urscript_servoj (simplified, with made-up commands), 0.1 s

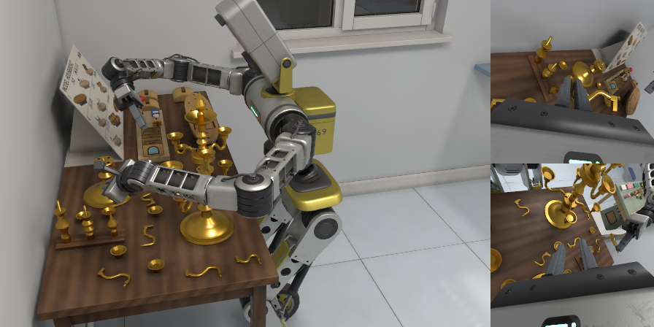R joints 93 41 -76 81 -45 90 -124, 447 -98 1068, -32 67 -67, 29 74 61, 28. L joints 92 55 -93 94 -59 34 -6, 565 133 1003, 44 -74 -51, -60 -67 44, 9. Torso joints 363. Base. Camera 484 1371 1743, -21 -84 -50, -97 25 -1
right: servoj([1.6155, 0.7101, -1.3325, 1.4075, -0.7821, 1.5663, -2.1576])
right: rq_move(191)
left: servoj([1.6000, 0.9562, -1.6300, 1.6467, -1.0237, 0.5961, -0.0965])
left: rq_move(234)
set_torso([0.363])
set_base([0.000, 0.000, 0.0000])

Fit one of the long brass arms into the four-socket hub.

left: servoj([1.4628, 0.9026, -1.4621, 1.6295, -0.8339, 0.6305, -0.3447])
left: rq_move(254)
